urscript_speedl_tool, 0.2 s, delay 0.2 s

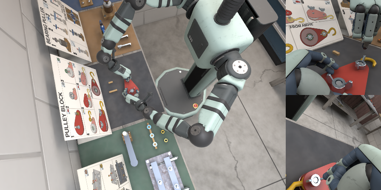R -86 881 387, 1 100 0, 93 -1 -37, 0, tips 18 37 68, 15 38 104, 5 37 63, -8 34 56. L -57 921 314, -2 62 78, 99 9 -5, 48, tips 14 -9 105, 20 -69 105, 6 -70 105, -8 -34 55. Base. Camera 957, 1 95 30, 100 -1 0

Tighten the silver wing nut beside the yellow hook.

speedl(in_tool([0.000, 0.000, 0.000, 0.00, 0.00, 0.00]), a=5) # right
rq_move(97) # right
set_thumb([-0.016, -0.188, 0.121]) # right
set_index([0.017, 0.150, -0.008]) # right
set_middle([-0.005, 0.159, 0.161]) # right
set_ring([0.000, 0.000, 0.000]) # right
speedl(in_tool([0.000, 0.000, 0.000, 0.00, 0.00, 0.00]), a=5) # left
rq_move(187) # left
set_thumb([0.003, -0.008, 0.001]) # left
set_index([0.000, 0.000, 0.000]) # left
set_middle([0.000, 0.000, 0.000]) # left
set_ring([0.000, 0.000, -0.007]) # left
set_base([0.000, 0.000, 0.00])
